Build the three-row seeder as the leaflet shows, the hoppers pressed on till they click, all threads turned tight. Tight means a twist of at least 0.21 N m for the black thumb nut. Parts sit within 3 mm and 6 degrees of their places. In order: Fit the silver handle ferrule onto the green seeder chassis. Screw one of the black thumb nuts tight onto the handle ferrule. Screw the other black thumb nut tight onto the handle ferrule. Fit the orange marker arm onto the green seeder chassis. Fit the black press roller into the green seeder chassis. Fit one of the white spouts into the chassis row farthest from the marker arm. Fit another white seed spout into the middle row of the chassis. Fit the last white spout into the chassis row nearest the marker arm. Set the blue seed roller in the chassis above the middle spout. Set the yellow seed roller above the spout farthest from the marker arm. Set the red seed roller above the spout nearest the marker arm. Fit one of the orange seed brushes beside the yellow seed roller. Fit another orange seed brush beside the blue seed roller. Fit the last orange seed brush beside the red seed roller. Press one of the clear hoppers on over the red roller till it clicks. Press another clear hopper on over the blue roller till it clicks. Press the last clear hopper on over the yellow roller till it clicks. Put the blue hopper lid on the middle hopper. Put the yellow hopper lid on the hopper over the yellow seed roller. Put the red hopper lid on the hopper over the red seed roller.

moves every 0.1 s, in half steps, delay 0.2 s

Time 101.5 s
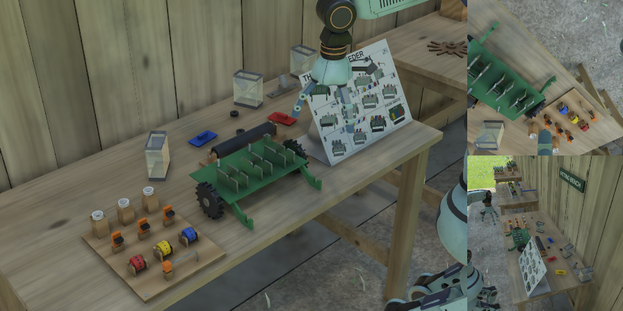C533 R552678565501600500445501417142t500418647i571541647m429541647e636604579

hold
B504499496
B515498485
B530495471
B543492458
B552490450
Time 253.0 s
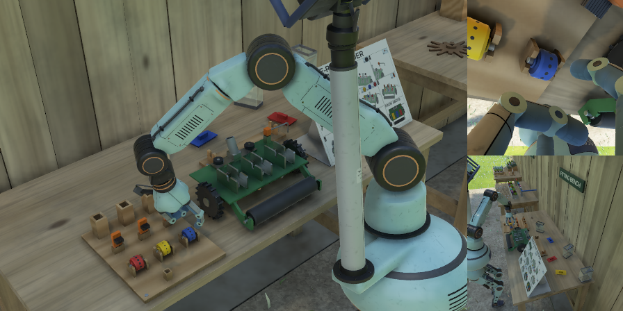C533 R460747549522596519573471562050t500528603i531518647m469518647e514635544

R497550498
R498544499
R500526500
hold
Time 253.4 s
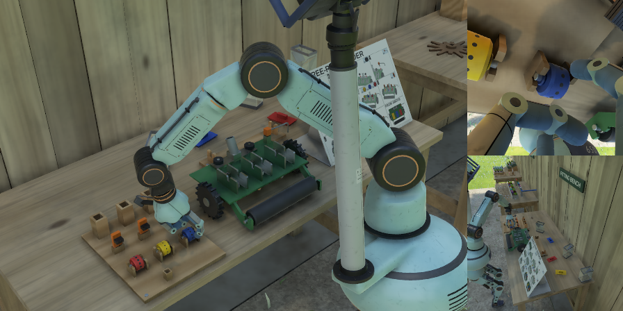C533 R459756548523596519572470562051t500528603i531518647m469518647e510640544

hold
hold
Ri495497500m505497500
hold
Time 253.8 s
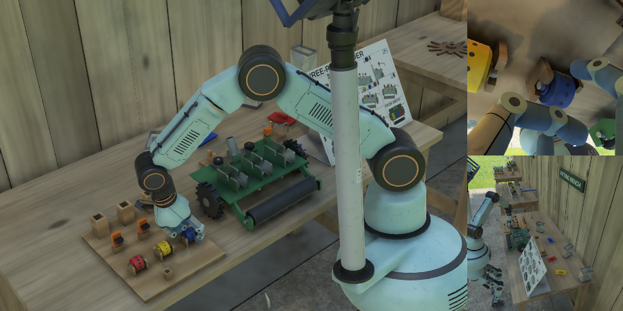C533 R459757548522596519573471562050t500528603i531518647m469518647e510641544

Ri495497500m505497500
Ri495497500m505497500
hold
hold
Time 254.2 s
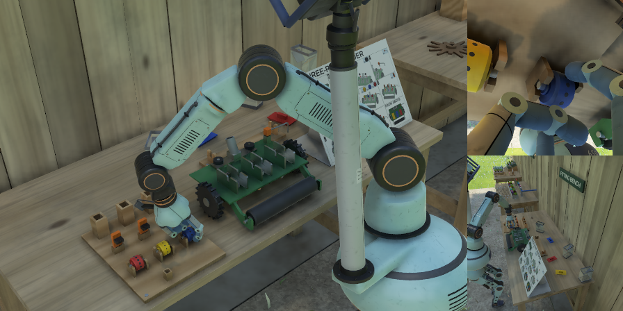C533 R459757548522596519573471562042t500528603i526514647m475515647e510640544

Ri496499499m504498499
Ri494499499m505498498
Ri492499498
Ri491498498m506498498
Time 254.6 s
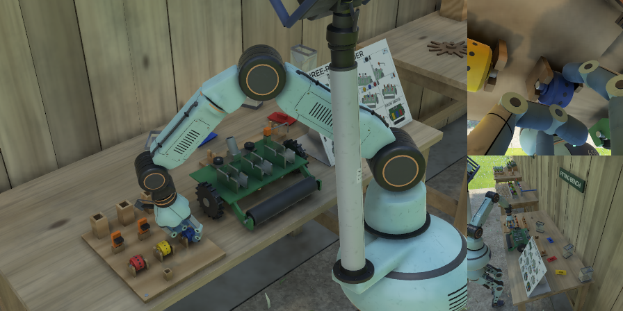C533 R459757548522596519573471562040t500528603i524513647m476514647e510640544

Ri491498497m506498498
Ri491499497m507498497
hold
hold
hold
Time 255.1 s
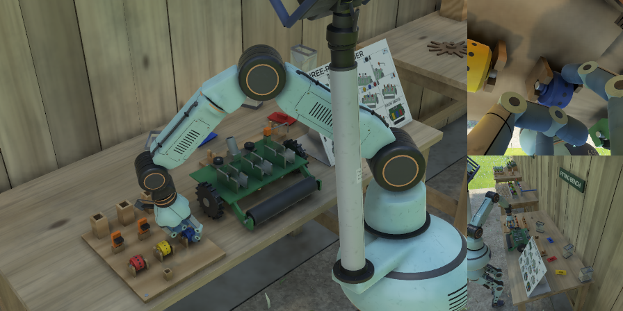C533 R459757548522596519572471562039t500528603i523513647m476513646e510640544

R500500497
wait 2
R501478498
R502454501
R510436510
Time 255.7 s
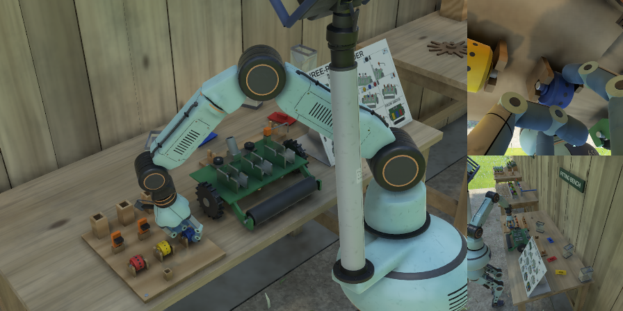C533 R459757548523596519572471562040t500528603i524514647m476514646e510639544

R523428523
R542424547
R560426567
R572432578
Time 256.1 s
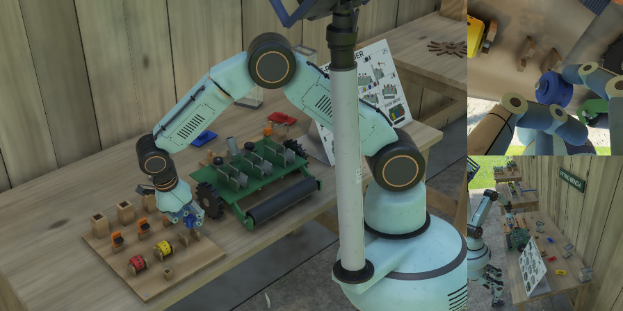C533 R463743552522596519573471562039t500528603i523514647m475513646e520629547

R574442582
R576454586
R583468591
R584484592
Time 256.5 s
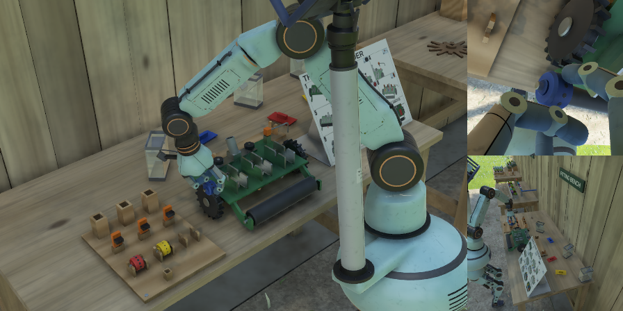C533 R481728571522596518573471562039t500528603i523514647m475513646e537617554

R583494594
R581500590
R574508582
R551528559
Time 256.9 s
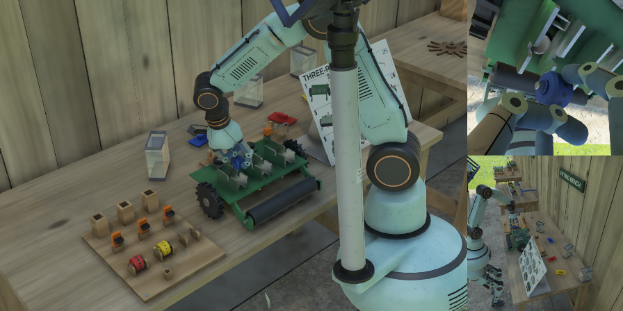C533 R497725589522596518573472562039t500528603i523514647m475513646e550611559

R527542531
R510532510
hold
hold
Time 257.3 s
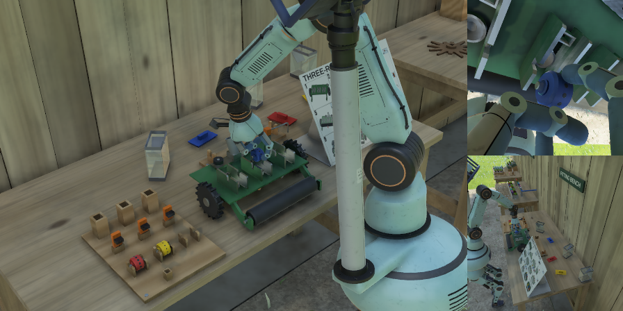C533 R507732600523596518573471562039t500528603i523514647m475513646e550612562

hold
R499502502501496498500
R498506503503492500500
R499508502
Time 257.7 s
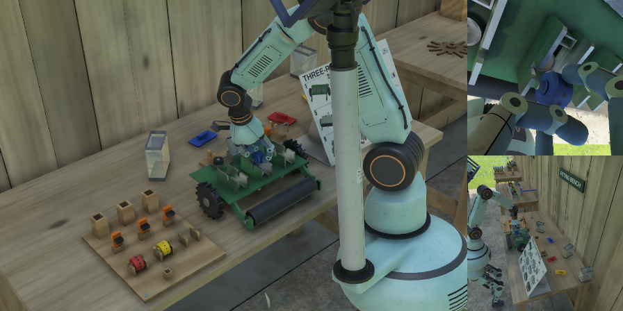C533 R507732600523596519572471563039t500528603i523514647m475513646e550612562

R502508501500498500500
R500510500
R500516500
R500524500
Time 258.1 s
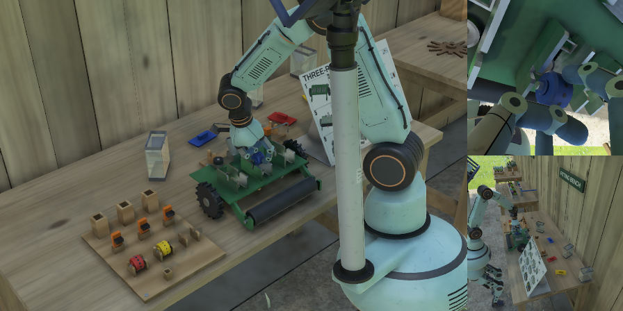C533 R507734600522595520570470565039t500528603i523514647m475513646e549613563

R500528500
R500518500
hold
hold
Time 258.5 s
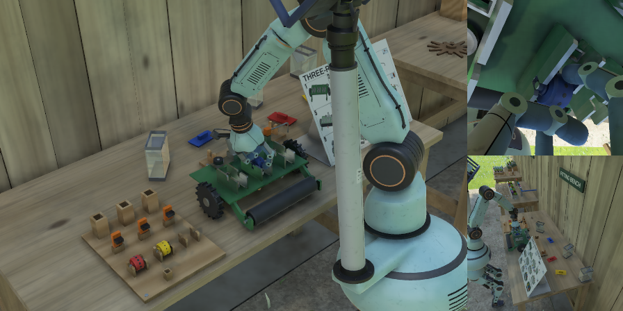C533 R507739600522595520570470565039t500528603i523514647m475513646e546615564

R500500500
hold
Ri505503500m495503500
Ri504502499m496502499
hold
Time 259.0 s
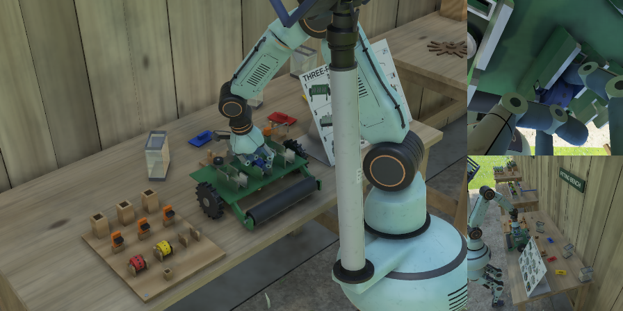C533 R507739600522595520570470565039t500528603i523514647m475513646e546615564

Ri505503500m495503500
Rm496503501
Rm498503501
hold
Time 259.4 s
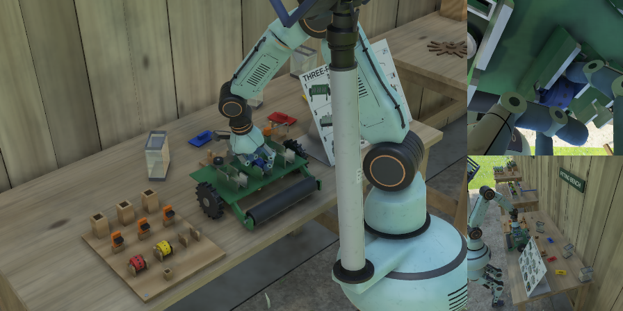C533 R507739600522595520570470565047t500528603i528517646m470515646e546615564

Rm499503501
Rm499504502
Rm499505502
Rm500506501
Rm500506500
Rm500506499
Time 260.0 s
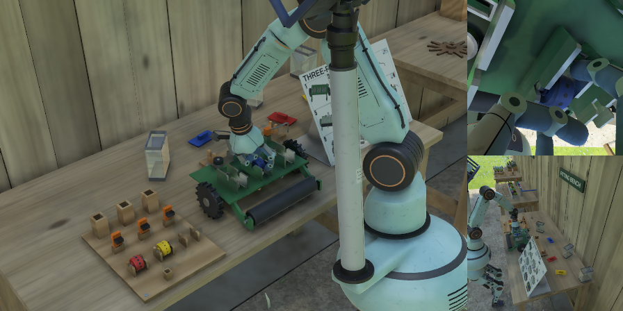C533 R507739600522595520570470565050t500528603i530518646m469517648e546615564

R502482501500498500500m499507498
R500448500500496500500
R490438490496482499500m499506499
R475454473487460498500m499500500
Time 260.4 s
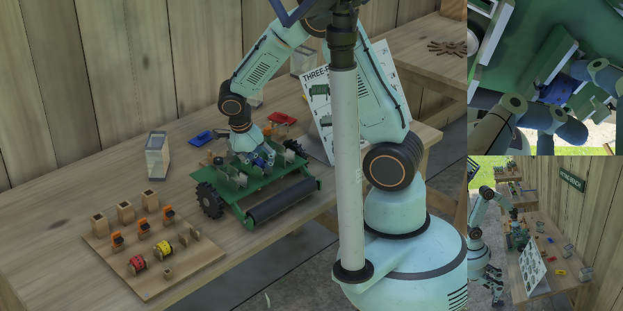C533 R507734600522595521570470565051t500528603i530518646m469521646e549613563

R462476460481442496500m500495501
R452488453478432497500
R450494450478426499500
R452496451479424502500m501498500
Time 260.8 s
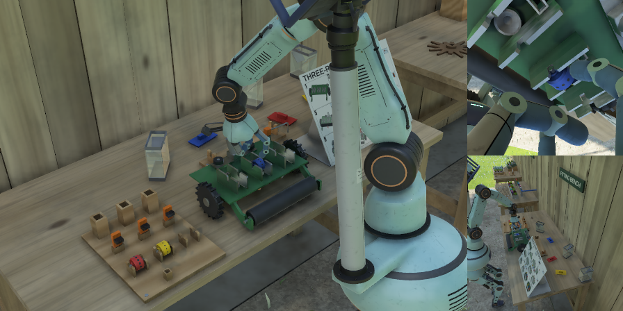C533 R498727591516598515531481593051t500528603i530518646m468519646e551611559

R452498451480422503500
R452504451482424504500
R450506450484424506500
R450506450485424507500
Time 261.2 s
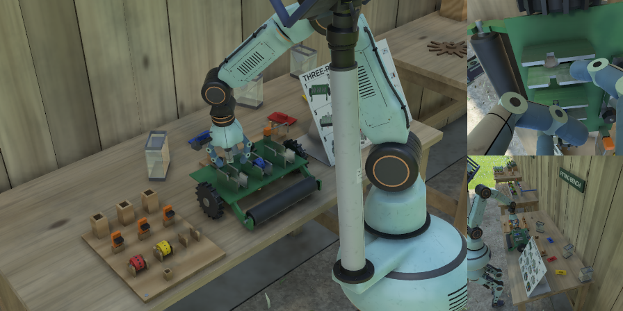C533 R488727581508599508480493598050t500528603i530518646m469518646e549611558

R453508449489422509500
R452510451490424510500
R450516450489422512500
R452522451491422513500
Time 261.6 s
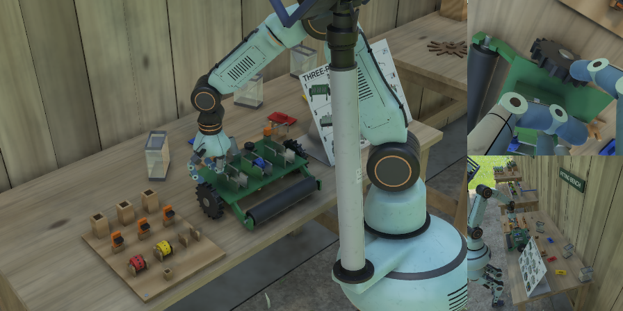C533 R477729569499600501429499571050t500528603i530518646m469518646e544613556

R452528451494424515500
R453532449497422518500
R453534449499424519500
R452536451499424519500
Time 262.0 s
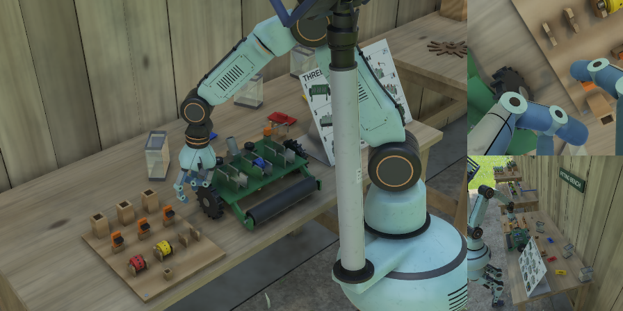C533 R466735558491599493402492519050t500528603i530518646m469518646e537617555

R450536452500424520500
R452536451504426522500
R458532455505434521500
R467526464504444518500
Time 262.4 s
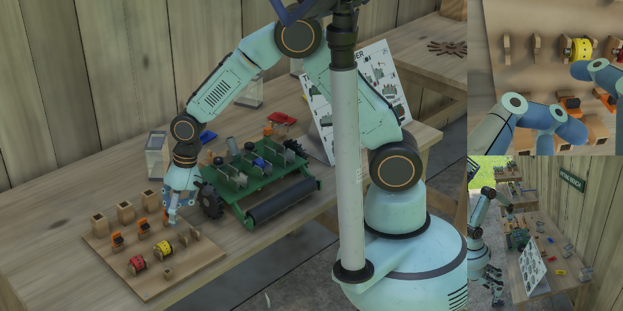C533 R454743547482597486410478463050t500528603i530518646m469518646e528623553

R477518477502464514500
R490506490501484506500
hold
hold
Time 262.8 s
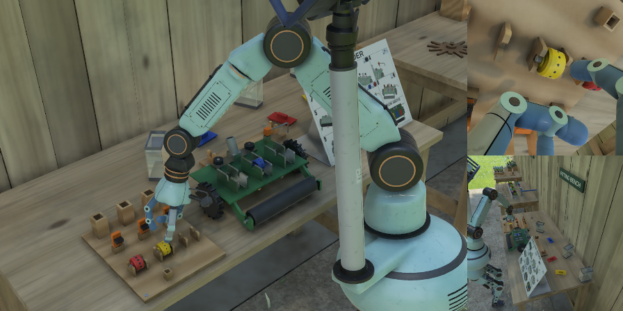C533 R449747541478596482427472438050t500528603i530518646m469518646e524626552

hold
R501524496499500502500
R501548491499498502500
R499554494
R500546497
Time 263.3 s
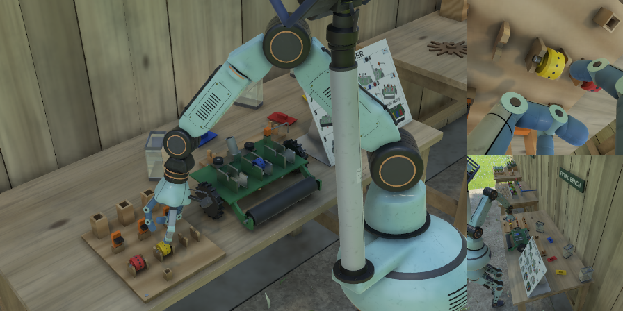C533 R449752540478596481427471438050t500528603i530518646m469518646e522628552

R500526500
hold
hold
hold
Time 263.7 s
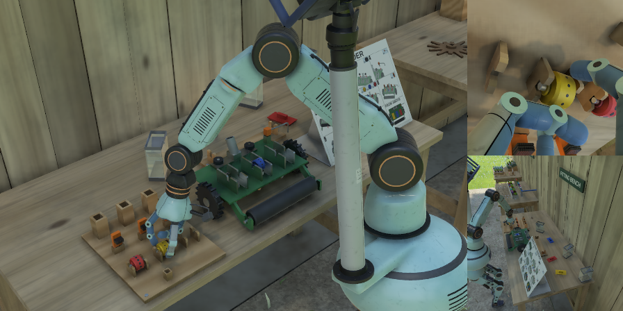C533 R449758540478596481428471438050t500528603i530518646m469518646e518632552

hold
Ri496497501m504497501
hold
Ri496497500m505497500
Ri495497500m506497500
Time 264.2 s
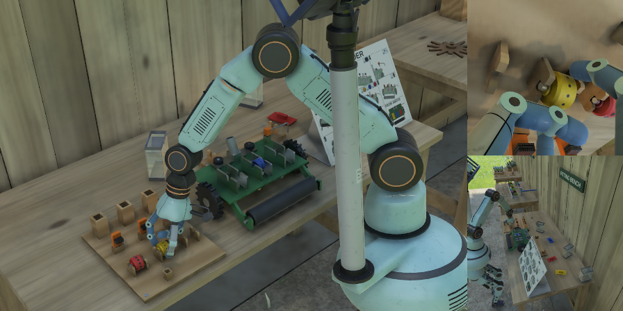C533 R449758540478596481428471438046t500528603i528516647m471516647e518632552

hold
hold
Ri495498499m503499499
Ri494497498m504498498
Ri492497497m505498498
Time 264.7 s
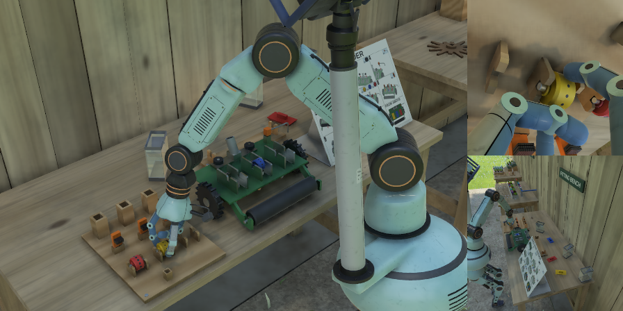C533 R449758540478596481428471438041t500528603i525514647m476514647e518632552

Ri492497497m506498498
Ri491497497m507499498
hold
R502496501
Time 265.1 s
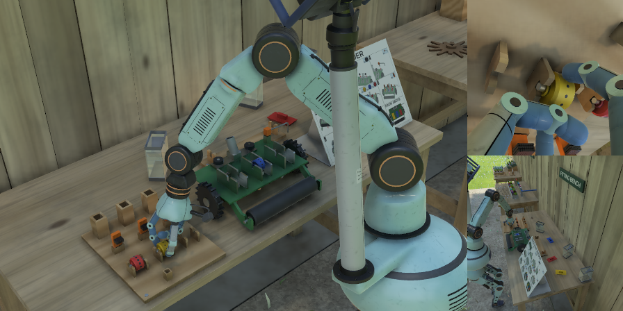C533 R449758540478596481428471438039t500528603i524513647m476513647e518632552

R502478501
R502456504
R516438516
R533434536
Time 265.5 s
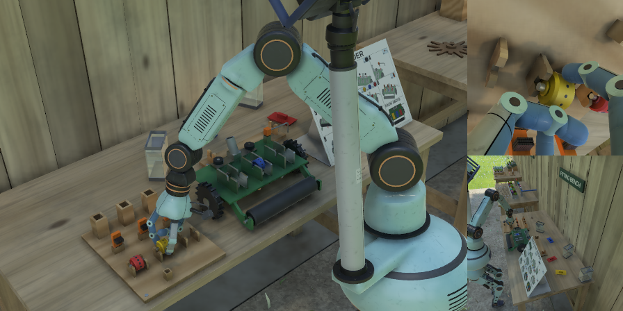C533 R449753540478596481428471438039t500528603i524512647m476513647e521629552

R558438563
R577444585
R586444596
R588446597500502497500
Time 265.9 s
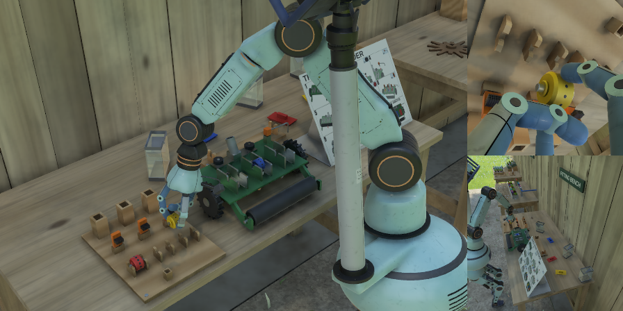C533 R461739553477595481428470438039t500528603i524512647m476513647e536618557

R589452598
R591460600
R590470601
R586484596
